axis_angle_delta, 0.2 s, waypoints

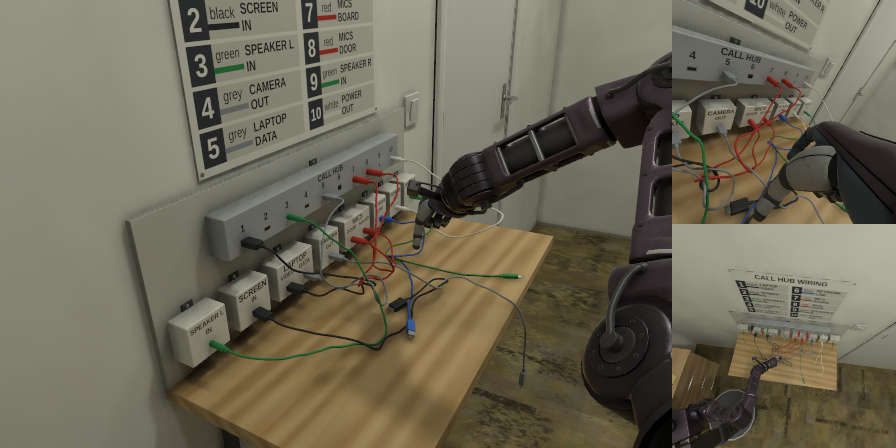R 212 -639 1045, 33 -17 -93, -5 -98 17, 30, tips 16 10 104, 13 68 93, 5 37 62, -8 34 55, -18 33 50. Base. Camera 309 173 1422, 5 -92 -40, -100 -4 -5

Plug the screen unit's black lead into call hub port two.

position: 0.1 0.0 -2.1; rotation: 0.61 -0.14 0.78 4.1; gripper: 3.4; thumb: -0.4 -0.6 -0.8; index: 0.1 -0.5 -0.1; middle: 0.0 0.0 0.0; ring: 0.0 0.0 0.0; little: 0.0 0.0 0.0
base: 0.0 0.0 0.0
